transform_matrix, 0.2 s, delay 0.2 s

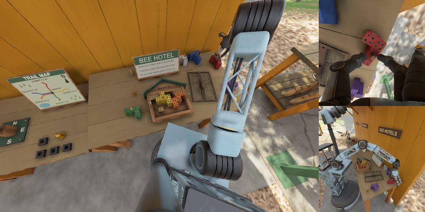R 902 -7 103, 3 -4 -100, 74 -67 5, 30, tips 0 -28 176, 30 118 163, 0 25 178, -30 119 162. Base. Camera -3 224 758, 39 14 -91, 34 -94 0
matrix: 0.673 0.739 0.032 0.902 0.740 -0.672 -0.039 -0.007 -0.007 0.050 -0.999 0.103; gripper: 0.030; thumb: 0.000 -0.028 0.176; index: 0.030 0.118 0.163; middle: 0.000 0.025 0.178; ring: -0.030 0.119 0.162
base: 0.000 0.000 0.000

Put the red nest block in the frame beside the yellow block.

matrix: 0.674 0.738 0.033 0.904 0.739 -0.672 -0.039 -0.011 -0.007 0.051 -0.999 0.099; gripper: 0.018; thumb: 0.000 -0.021 0.174; index: 0.030 0.122 0.159; middle: 0.000 0.015 0.175; ring: -0.030 0.122 0.159
